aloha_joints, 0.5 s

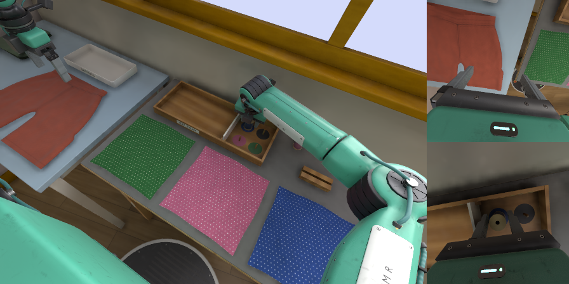R joints 90 12 -97 77 -105 75 -113, 712 12 37, 32 1 -95, 1 -100 -1, 44. L joints -14 86 40 109 96 -116 19, 406 562 218, 0 0 -100, 0 -100 0, 110. Torso joints 521. Base. Camera 203 -83 609, 51 24 -83, 51 -86 6
[-0.237, 1.508, 0.695, 1.911, 1.670, -2.021, 0.334, 1.00, 1.578, 0.209, -1.700, 1.336, -1.832, 1.307, -1.967, 0.40, 0.521, 0.000, 0.000, 0.000]

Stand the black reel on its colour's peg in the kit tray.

[-0.237, 1.509, 0.694, 1.911, 1.671, -2.020, 0.335, 1.00, 1.645, 0.366, -1.679, 1.454, -1.832, 1.320, -2.013, 0.40, 0.521, 0.000, 0.000, 0.000]
